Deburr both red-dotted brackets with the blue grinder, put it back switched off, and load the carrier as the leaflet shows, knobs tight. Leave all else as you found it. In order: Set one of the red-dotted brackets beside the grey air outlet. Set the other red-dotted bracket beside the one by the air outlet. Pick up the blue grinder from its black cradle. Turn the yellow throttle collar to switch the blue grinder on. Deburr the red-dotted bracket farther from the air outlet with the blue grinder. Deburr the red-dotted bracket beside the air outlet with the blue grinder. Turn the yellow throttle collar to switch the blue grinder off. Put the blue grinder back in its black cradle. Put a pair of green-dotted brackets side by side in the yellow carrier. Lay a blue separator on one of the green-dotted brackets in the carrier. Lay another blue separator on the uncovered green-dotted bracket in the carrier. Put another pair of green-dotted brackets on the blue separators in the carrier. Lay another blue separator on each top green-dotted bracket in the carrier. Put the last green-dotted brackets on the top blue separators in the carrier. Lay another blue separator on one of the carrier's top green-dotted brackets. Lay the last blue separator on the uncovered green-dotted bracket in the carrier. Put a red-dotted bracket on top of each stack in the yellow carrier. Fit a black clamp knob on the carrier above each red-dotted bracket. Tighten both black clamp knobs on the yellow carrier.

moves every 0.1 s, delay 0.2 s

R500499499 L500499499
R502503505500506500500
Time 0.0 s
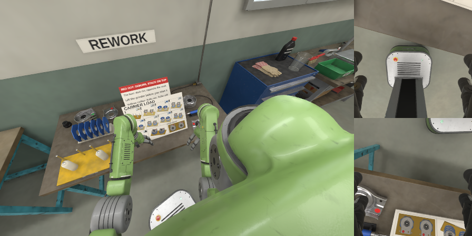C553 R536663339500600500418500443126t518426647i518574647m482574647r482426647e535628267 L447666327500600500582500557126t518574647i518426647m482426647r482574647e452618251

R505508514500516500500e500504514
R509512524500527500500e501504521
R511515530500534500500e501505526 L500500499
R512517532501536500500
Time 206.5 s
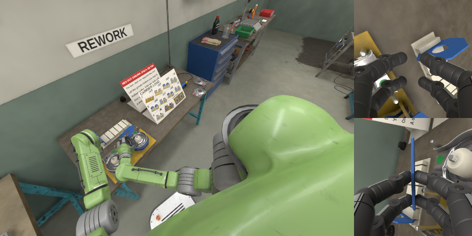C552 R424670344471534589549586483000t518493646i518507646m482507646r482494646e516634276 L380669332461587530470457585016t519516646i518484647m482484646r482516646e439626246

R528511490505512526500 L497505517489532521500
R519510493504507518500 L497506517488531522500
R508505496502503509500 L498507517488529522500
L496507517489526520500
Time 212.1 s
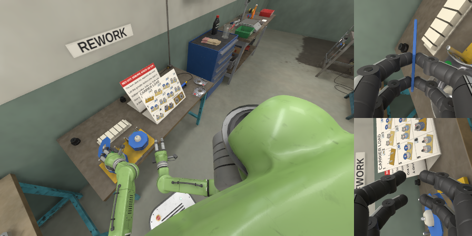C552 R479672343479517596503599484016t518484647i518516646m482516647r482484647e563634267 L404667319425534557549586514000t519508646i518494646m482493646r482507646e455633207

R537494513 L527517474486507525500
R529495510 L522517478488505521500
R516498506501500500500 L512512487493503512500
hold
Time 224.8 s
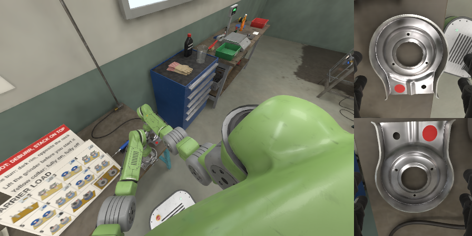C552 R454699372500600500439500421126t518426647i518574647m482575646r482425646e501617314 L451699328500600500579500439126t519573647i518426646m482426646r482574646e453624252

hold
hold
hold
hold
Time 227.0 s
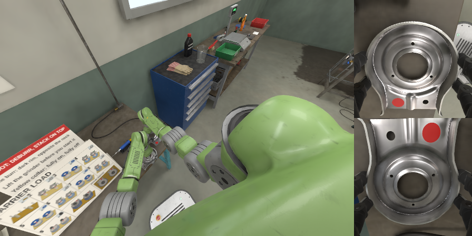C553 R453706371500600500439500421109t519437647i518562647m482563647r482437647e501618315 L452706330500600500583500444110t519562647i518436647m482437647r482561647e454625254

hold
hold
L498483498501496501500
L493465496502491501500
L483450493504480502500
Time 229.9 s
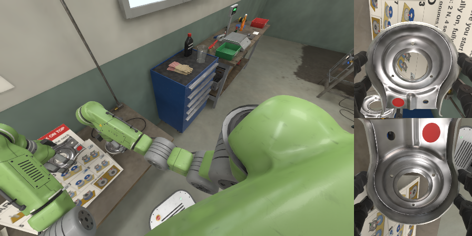C553 R417645324500600500590500457109t519437647i518562647m482563647r482437647e484603294 L373625297486597517411480541110t519562647i518436647m482437647r482561647e429603241

R474459464499462500500e484486495 L471498486501462494500t499481502i501530502m501530502r501469501e481484504
R478468469500467500500 L475498488501467495500e483487503
R483477475500474499500e487484494 L481498491501475497500e486491503
R492487486500485500500 L491498495500486499500e492496502
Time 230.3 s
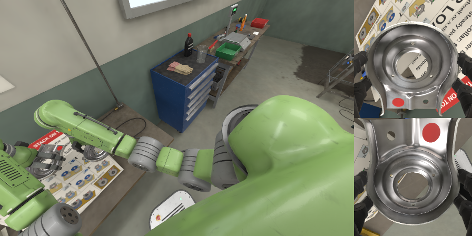C553 R405629309499600500599501512109t519437647i518562647m482563647r482437647e474593289 L360626292488599511402490486110t519562647i518436647m482437647r482561647e421598242

hold
R503497500
hold
R503498500500500500500t499518502i501470501m501468501r501534501
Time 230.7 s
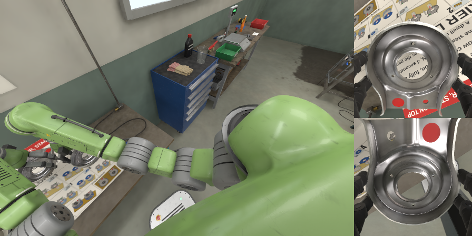C552 R401627305500600500595500530109t519437647i518562647m482563647r482437647e472592288 L356627290489599509405492469110t519562647i518436647m482437647r482561647e420598243

Ri501470501m501468501r501534501
Ri501470501m501468501r501534501 L502498498
Ri501470501m501468501r501534501 L503497498
Ri501470501m501468501r501534501
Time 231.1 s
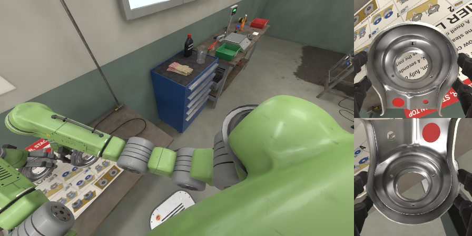C553 R401627305501600500595500530109t519437647i518562647m482563647r482437647e471592288 L356627290488599508405491469110t519562647i518436647m482437647r482561647e420598243

Ri501470501m501468501r501534501
Ri501470501m501468501r501534501
Ri501470501m501468501r501534501
Ri501470501m501468501r501534501 B500501501
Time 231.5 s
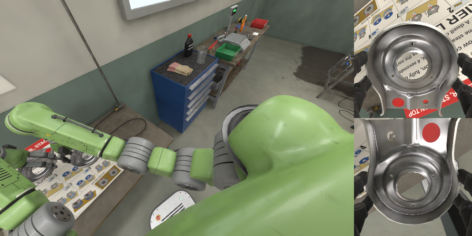C553 R401627305501600500595500530109t519437647i518562647m482563647r482437647e472592288 L356627290488599509405492469110t519562647i518436647m482437647r482561647e420598243

Ri501470501m501468501r501534501 B501506506
Ri501470501m501468501r501534501 B502514516
Ri501470501m501468501r501534501 B503523526
Ri501470501m501468501r501534501 L498499496501500500500 B504531536
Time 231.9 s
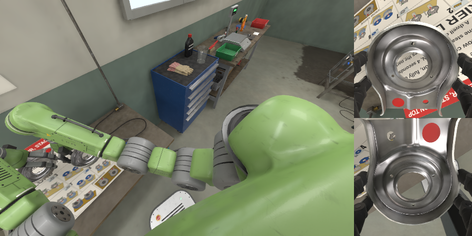C553 R401627304500600500595500530109t519437647i518562647m482563647r482437647e469592286 L356627289488599508405491469110t519562647i518436647m482437647r482561647e417598241

Ri501470501m501468501r501534501 Li501530502m501529502r501468501 B504538544
Ri501470501m501468501r501534501 B505545552
Ri501470501m501468501r501534501 B505550557
Ri501470501m501468501r501534501 B505554562
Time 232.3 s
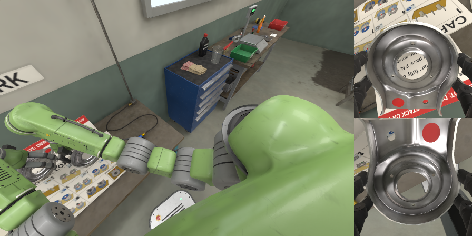C553 R401627304500600500595500530109t519437647i518562647m482563647r482437647e467592285 L356627289488599509405491469110t519562647i518436647m482437647r482561647e417598238

Ri501470501m501468501r501534501 B505556565
Ri501470501m501468501r501534501 B505557566
Ri501470501m501468501r501534501 B505557566
Ri501470501m501468501r501534501 B505555563
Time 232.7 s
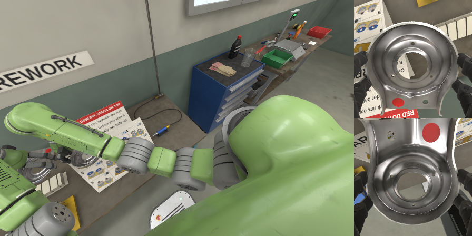C553 R401627304501600500595500530109t519437647i518562647m482563647r482437647e468591285 L356627289488599509405491469110t519562647i518436647m482437647r482561647e418598238

Ri501470501m501468501r501534501 B505552560
Ri501470501m501468501r501534501 Li501530502m501529502r501468501 B505547554
Ri501470501m501468501r501534501 Li501530502m501529502r501468501 B505541548
Ri501470501m501468501r501534501 Li501530502m501529502r501468501 B504534539
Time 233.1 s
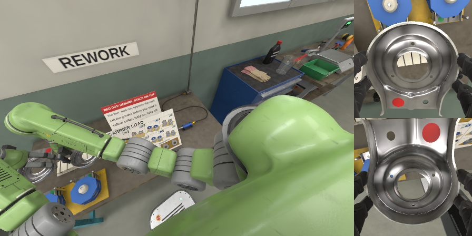C552 R402627305501600500595499530109t519437647i518562647m482563647r482437647e470592286 L357627290488599509405492469110t519562647i518436647m482437647r482561647e419598240

Ri501470501m501468501r501534501 Li501530502m501529502r501468501 B503526530
Ri502470501m501468501r501534501 Li501530502m501529502r501468501 B502518520
Ri502470501m502468501r502534501 Li501530502m501529502r501468501 B501509510
Ri502470501m502468501r502534501 L504497501i501530502m501529502r501468501
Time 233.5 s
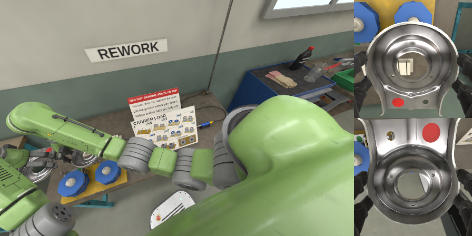C552 R402627305501600500595499530109t519437647i518562647m482563647r482437647e473592289 L357627290488599509405492469110t519562647i518436647m482437647r482561647e422598243

Ri502470501m502468501r502534501 Li501530502m501529502r501468501
Ri502470501m502468501r502534501 Li501530502m501529502r501468501
Rt499518502i502470501m502468501r502534501 Li501530502m501529502r501468501
Ri502470501m502468501r502534501 Li501530502m501529502r501468501
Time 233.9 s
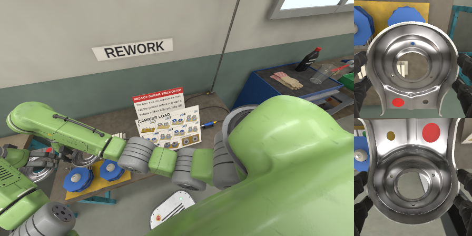C553 R402627305500600500595500530109t519437647i518562647m482563647r482437647e472592288 L357627290488599509405491469110t519562647i518436647m482437647r482561647e420598243

Ri502470501m502468501r502534501 Li501530502m501529502r501468501
Ri502470501m502468501r502534501 Li501530502m501529502r501468501
Ri502470501m502468501r502534501 Li501530502m501529502r501468501
Ri502470501m502468501r502534501 Li501530502m501529502r501468501
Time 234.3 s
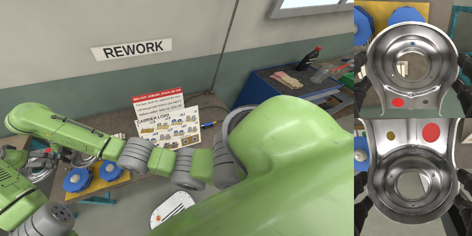C552 R401627305501600500595499530109t518437647i518562647m482563647r482437647e472592288 L356627290488599509405492469110t519562647i518436647m482437647r482561647e420598243

Ri502470501m502468501r502534501 Li501530502m501529502r501468501
R503501500i502470501m502468501r502534501 Li501530502m501529502r501468501
R502514499i502470501m502468501r502534501 Li501530502m501529502r501468501
R502528499i502470501m502468501r502534501e503517500 L501503498i501530502m501529502r501468501
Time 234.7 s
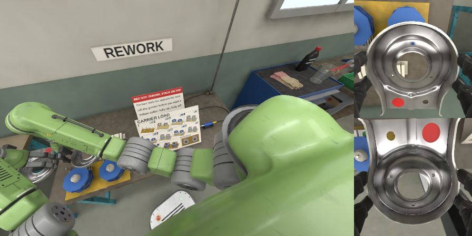C553 R401627305500600500595500530109t518437647i518562647m482563647r482437647e472592288 L356627290488599509405491469110t519562647i518436647m482437647r482561647e420598243

R503540499i502470501m502468501r502534501e507520499 L501519499499500498500i501530502m501529502r501468501e499504500
R503545500i502470501m502468501r502534501e504510500 L502538501498500497500i501530502m501529502r501468501e498520502
R504550501i502470501m502468501r502534501 L503554502497500496500i501530502m501529502r501468501
R503551501i502470502m502468502r502534501 L502562502496500496500i501530502m501529502r501468501
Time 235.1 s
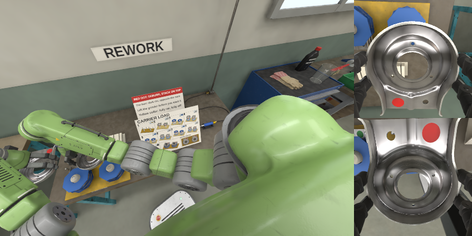C552 R401640305501600500595499531109t518437647i518562647m482563647r482437647e474599288 L356633290490599508405493469110t519562647i518436647m482437647r482561647e420602243

R503551501i502470502m502468502r502534501 L502565501496500495500i501530502m501529502r501468501
R503548500i502470501m502468501r502534501 L502562501497500496500i502530502m501529502r501468501
R503542500i502470501m502468501r502534501 L502553500498500497500i502530502m502529502r501468501
R503531500i502470501m502468501r502534501 L502540500499500498500i502530502m502529502r502468501
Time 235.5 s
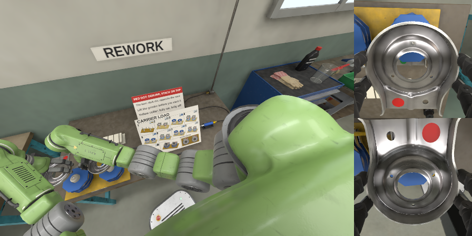C553 R402662305501600500595499530109t518437647i518562647m482563647r482437647e477608287 L356659290498600502405498470110t519562647i518436647m482437647r482561647e419613244

R503514500i502470501m502468501r502534501 L503520499i502530502m502529502r502468501
R503502499i502470501m502468501r502534501 Li502530502m502529502r502468501
Ri502470501m502468501r502534501 Li502530502m502529502r502468501
R502498499500500501500i502470501m502468501r502534501 Li502530502m502529502r502468501
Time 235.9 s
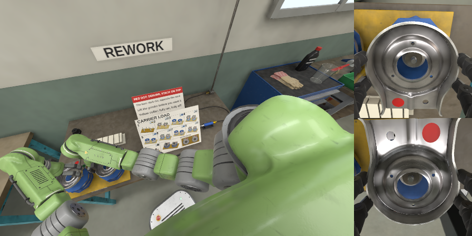C553 R402673305501600500595499530109t518437647i518562647m482563647r482437647e478611287 L357673291501600500405501470110t519562647i518436647m482437647r482561647e419617244

Ri502470501m502468501r502534501 L501498500i502530502m502529502r502468501
Ri502470501m502468501r502534501 Li502530502m502529502r502468501
Ri502470501m502468501r502534501 Li502530502m502529502r502468501
Ri502470501m502468501r502534501 Li502530502m502529502r502468501
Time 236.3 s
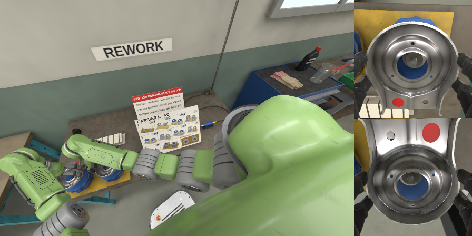C553 R402674305500600500595500530109t518437647i518562647m482563647r482437647e477612287 L356673291500600500405500470110t519562647i518436647m482437647r482561647e418617244

Ri502470501m502468501r502534501 Li502530502m502529502r502468501
R504497500i502470501m502468501r502534501 Li502530502m502529502r502468501
Ri502470502m502468502r502534502 Li502530502m502529502r502468501
Ri502470502m502468502r502534502 Li502530502m502529502r502468501
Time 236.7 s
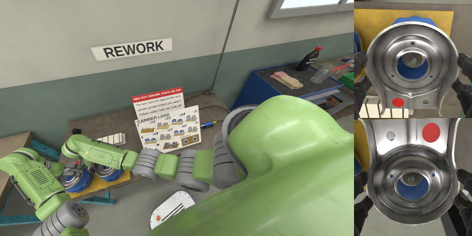C553 R402674305500600500595500530109t518437647i518562647m482563647r482437647e478612287 L356673291500600500405500470110t519562647i518436647m482437647r482561647e419617244

Ri502470501m502468501r502535501 Li502530502m502529502r502468501
Ri502470501m502468501r502535501 Li502530502m502529502r502468501
Ri502470502m502468502r502535501 Li502530502m502529502r502467501
R500505499501500500500i502470502m502468502r502535501 L501505500i502530502m502529502r502467501
R499516498i502469501m502468501r502535501 L500516500499500500500i502530502m502529502r502467501
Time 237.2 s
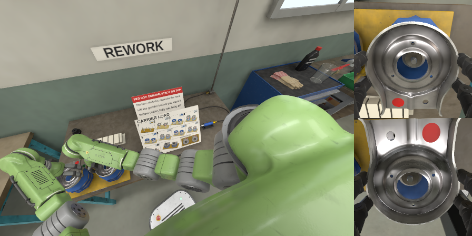C553 R402673305500600500595500530109t518437647i518562647m482563647r482437647e478612287 L356673291500600500405500470110t519562647i518436647m482437647r482561647e419617244

R499523498501499501500i502469501m502468501r502535501 L500522500i502530502m502529502r502467501
R500523500i502469501m502468501r502535501 L500522500i502530502m502529502r502468501
R501515500i502470502m502468502r502535501 L501515500i502530502m502529502r502467501
R502505500i502470502m502468502r502535501 Li502530502m502529502r502467501
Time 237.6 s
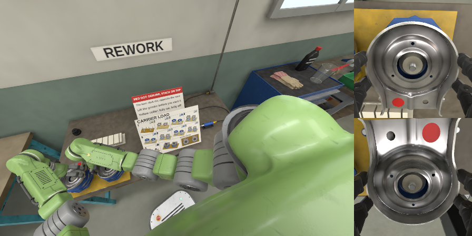C553 R401682305500600501595500531109t518437647i518562647m482563647r482437647e477613287 L356682291501600499405500470110t519562647i518436647m482437647r482561647e418619245

Ri502469501m502468501r502535501 Li502530502m502529502r502467501
Ri502469501m502468501r502535501 L503498499i502530502m502529502r502467501
R502500500t499516502i502472502m502471502r502531502 L502499500t499483501i502527502m502526502r502471501
R502499500t499507501i501488502m501487502r501514502 Lt499492501i501512502m501512502r501487502
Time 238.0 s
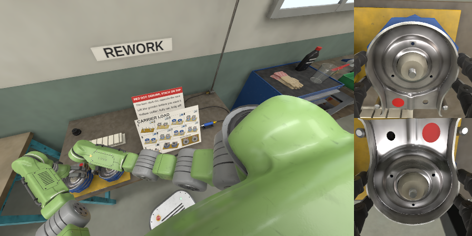C553 R401684305500600501595500531109t518437647i518562647m482563647r482437647e477613287 L356684291500600499405500470110t519562647i518436647m482437647r482561647e418620245

R502498500500500500500t500499500i500501500m500500501r500499500 L501497500t500501500i500499500m500499500r500501500
R502492500t500499500m500501500 L502491499
R502484500t500499500i500501500m500501500r500499500 L502484499t500501500i500499500m500499500r500501500
R502479499t500498500i500502500m500501500r500499500 L502479499t500502500i500499500m500498500r500502500
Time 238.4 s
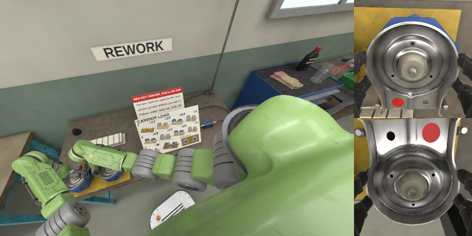C553 R401683305500600501595500531113t518435647i518564647m482565647r482435647e477613287 L356683291500600499405500470114t519564647i518434647m482435647r482563647e418619245

R502480499t500496500i500504500m500504500r500496500 L502480499t500505500i500496500m500496500r500504500
R502486499t500495500i500505500m500506500r500495500 L502486499t500506500i500495500m500496500r500506500
Ri500504500r500496500 Li500497500m500497500r500505500
L501499500r500503500
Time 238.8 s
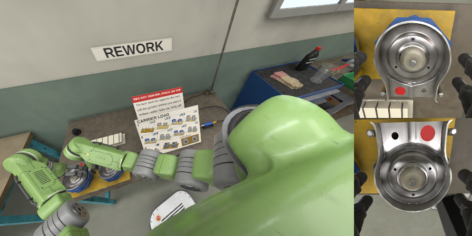C552 R401676305499600501595500531122t518431647i518568647m482569647r482431647e477612287 L355676291500600500405500470123t519569647i518430647m482431647r482568647e417617245

hold
hold
hold
hold
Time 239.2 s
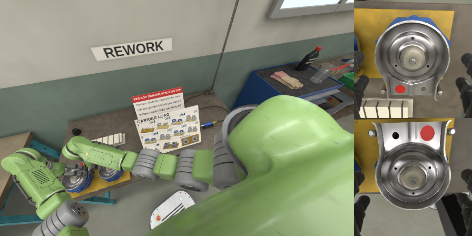C553 R401676305500600501595500531125t518429647i518571647m482571647r482429646e477612287 L356676291500600499405500470126t519571647i518429647m482429647r482571647e418617245

L502498500
hold
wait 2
B503501499
B508504495
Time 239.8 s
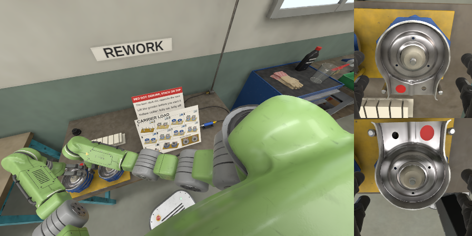C552 R401676305500600501595500531125t518429647i518571647m482571647r482429646e477612287 L356676291500600499405500470126t519571647i518429647m482429647r482571647e417617245

B516507491
B524509487
B531512483
B538515479
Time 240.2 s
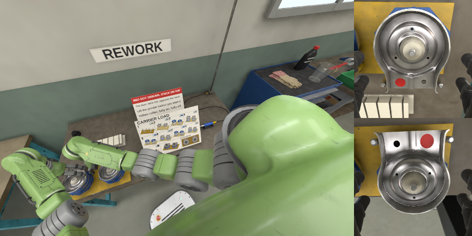C552 R400675306500600501595500531125t518429647i518571647m482571647r482429646e475612289 L355675292500600500405500470126t519571647i518429647m482429647r482571647e415617247

L500500501 B544517475
B548518473
B551520471
B553521470
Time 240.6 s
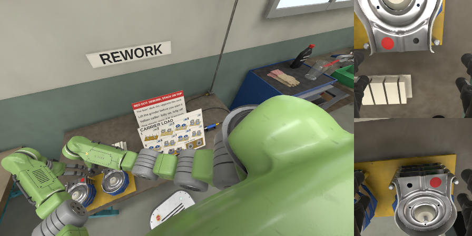C552 R401676306500600501595500531125t518429647i518571647m482571647r482429646e478612286 L355676292500600499405500470126t519571647i518429647m482429647r482571647e419617243

B554521470
B554520470
B553520470
B550519471
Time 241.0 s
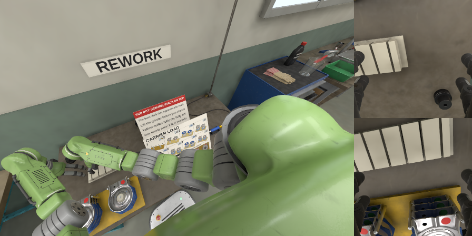C552 R401676305500600501595500531125t518429647i518571647m482571647r482429646e477612287 L356676291500600499405500470126t519571647i518429647m482429647r482571647e418617245

B547518474
B542516477
B536514480
B530512483
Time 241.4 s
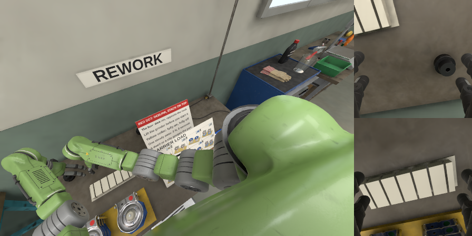C553 R402676305500600501595500531125t518429647i518571647m482571647r482429646e478612286 L356676291500600499405500470126t519571647i518429647m482429647r482571647e419617244

B522509487
B515506491
R503498499
hold
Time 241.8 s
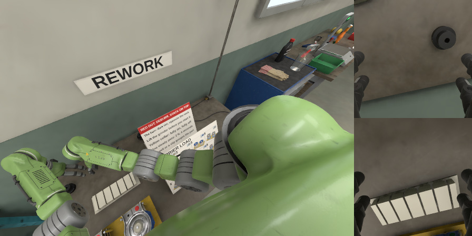C553 R402676305500600501595500531125t518429647i518571647m482571647r482429646e479612286 L357676291501600499405500470126t519571647i518429647m482429647r482571647e419617244

hold
hold
hold
hold
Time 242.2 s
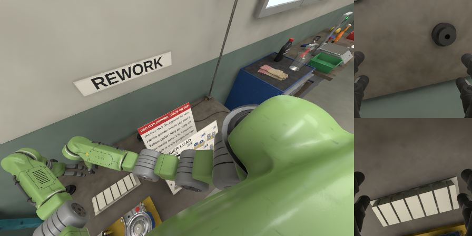C552 R401675305500600501595500531125t518429647i518571647m482571647r482429646e476612287 L356675291500600499405500470126t519571647i518429647m482429647r482571647e417617245

hold
hold
hold
hold
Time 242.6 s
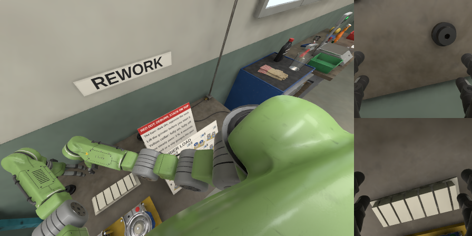C553 R401676305500600501595500531125t518429647i518571647m482571647r482429646e477612287 L356676291501600499405500470126t519571647i518429647m482429647r482571647e418617245

B501499500
B504495501
B507492501
B506493501
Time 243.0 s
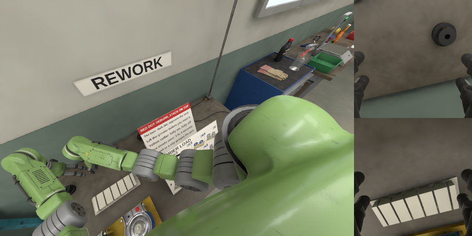C552 R401676306500600501595500531125t518429647i518571647m482571647r482429646e477612288 L356675292500600499405500470126t519571647i518429647m482429647r482571647e417617246

hold
hold
hold
hold
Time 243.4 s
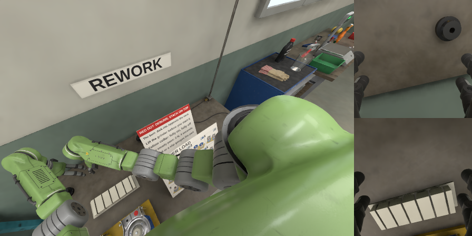C553 R401676304500600500595500531125t518429647i518571647m482571647r482429646e477612285 L356676290500600499405500470126t519571647i518429647m482429647r482571647e417617243

hold
hold
hold
R508503513500507500500t500504500i500497500m500497500r500504500 L499503498500498500500t500496500i500504500m500504500r500497500
